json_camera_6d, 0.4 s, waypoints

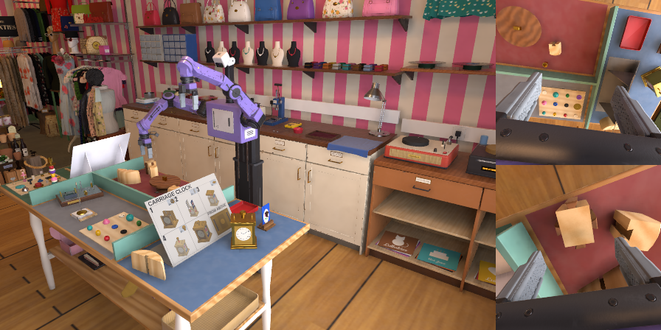R -705 -71 2521, 1 94 35, 67 25 -70, 93. L -313 -314 1925, 2 94 35, 74 22 -63, 94. Base. Camera 934, -2 -94 -35
{"right": {"position": [-0.705, -0.071, 2.521], "rotation": [0.741, -0.243, 0.626, 0.671, 0.250, -0.698], "gripper": 0.093}, "left": {"position": [-0.313, -0.314, 1.925], "rotation": [0.670, -0.270, 0.691, 0.742, 0.219, -0.634], "gripper": 0.094}, "base": [0.000, 0.000, 0.000]}

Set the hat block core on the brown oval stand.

{"right": {"position": [-0.689, -0.056, 2.541], "rotation": [0.736, -0.251, 0.629, 0.676, 0.240, -0.696], "gripper": 0.094}, "left": {"position": [-0.313, -0.313, 1.925], "rotation": [0.670, -0.269, 0.692, 0.742, 0.219, -0.634], "gripper": 0.094}, "base": [0.000, 0.000, 0.000]}
